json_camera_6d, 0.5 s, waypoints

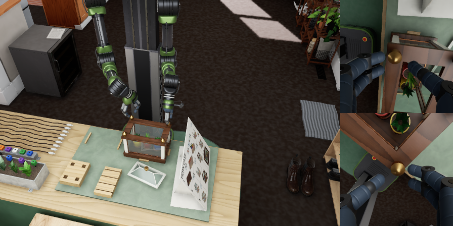R -228 -3 1791, -2 72 69, -82 38 -42, 34, tips 0 -26 145, 12 25 147, -12 25 146. L -9 35 1753, -1 72 69, -18 68 -71, 34, tips 0 26 146, 12 -25 146, -12 -25 147. Base. Camera 2301, 1 -72 -69
{"right": {"position": [-0.228, -0.003, 1.791], "rotation": [0.565, 0.579, -0.587, -0.825, 0.380, -0.419], "gripper": 0.034, "thumb": [0.000, -0.026, 0.145], "index": [0.012, 0.025, 0.147], "middle": [-0.012, 0.025, 0.146]}, "left": {"position": [-0.009, 0.035, 1.753], "rotation": [0.983, 0.134, -0.123, -0.182, 0.678, -0.712], "gripper": 0.034, "thumb": [0.000, 0.026, 0.146], "index": [0.012, -0.025, 0.146], "middle": [-0.012, -0.025, 0.147]}, "base": [0.000, 0.000, 0.000]}

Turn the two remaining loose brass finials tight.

{"right": {"position": [-0.228, 0.009, 1.801], "rotation": [0.565, 0.579, -0.588, -0.825, 0.380, -0.419], "gripper": 0.023, "thumb": [0.000, -0.019, 0.144], "index": [0.012, 0.018, 0.146], "middle": [-0.012, 0.019, 0.145]}, "left": {"position": [-0.009, 0.046, 1.765], "rotation": [0.983, 0.134, -0.123, -0.182, 0.678, -0.713], "gripper": 0.028, "thumb": [0.000, 0.023, 0.146], "index": [0.012, -0.023, 0.146], "middle": [-0.012, -0.022, 0.147]}, "base": [0.000, 0.000, 0.000]}
